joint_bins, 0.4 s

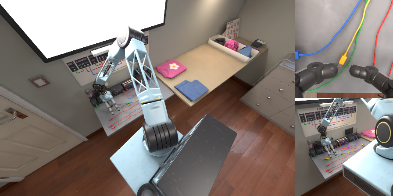R joints 31 60 39 108 -57 40 -129, 658 -5 86, -8 2 -100, -99 12 9, 19, tips 0 -23 158, 30 125 157, 0 20 160, -30 125 156. Torso joints 632. Base. Camera -9 150 993, 41 -42 -81, -72 -69 0

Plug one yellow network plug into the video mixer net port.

128 128 128 131 125 128 122 32 128 128 128 128 128 128 128 128 128 128 128 128 128 128 128 128
